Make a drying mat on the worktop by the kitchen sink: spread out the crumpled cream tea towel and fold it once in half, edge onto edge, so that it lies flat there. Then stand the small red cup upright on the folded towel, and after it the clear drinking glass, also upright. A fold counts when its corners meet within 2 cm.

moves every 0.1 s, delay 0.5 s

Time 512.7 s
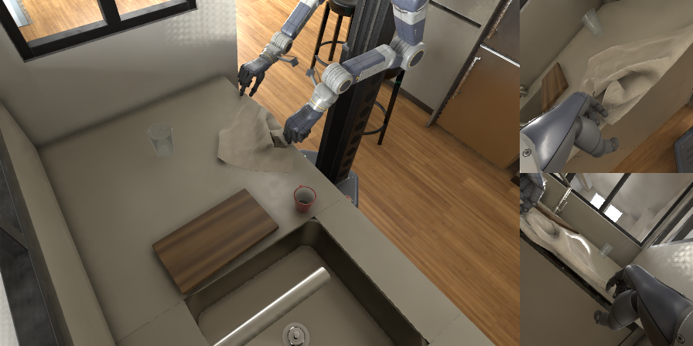C552 R493705506462582458445443439028t515517624i515577626m506543574r490540566l478539560e571640594 L536699444508600503591491541028t515483625i515424625m506457575r490460566l478461559e621650493

L500499503493499513500
L501501505492498516500
L502503505492498517500
Ri500497500 L501505504492499517500
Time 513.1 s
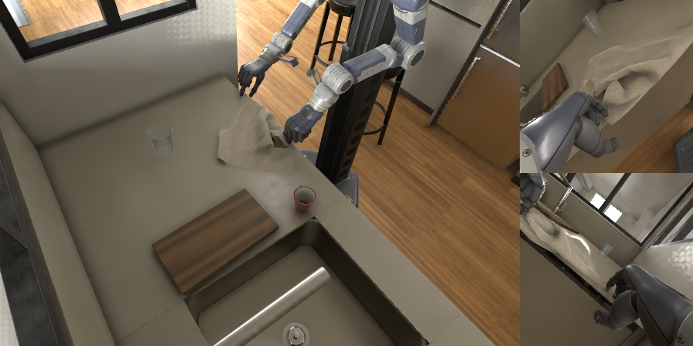C552 R493705506462582458445443439028t515517624i515577626m506543574r490540566l478539560e571640594 L536699444506600503591494541028t515483625i515424625m506457575r490460566l478461559e622649494

L501506502492499517500
L501506500492499517500
L501507500492500517500
L501506500492500515500
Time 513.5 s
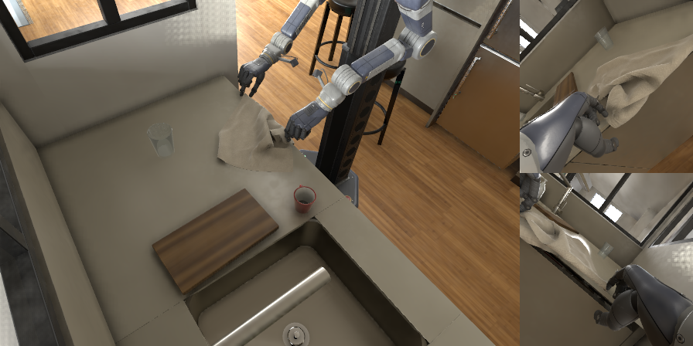C552 R493705506462582458445443439028t515517624i515577625m506543574r490540566l478539560e571640594 L535699446484598491589518543028t515483625i515424625m506457575r490460566l478461559e632643501

L501504500493500513500
R500500500500501500500i501498501 L499502501496500509500
L495502502
L492501501
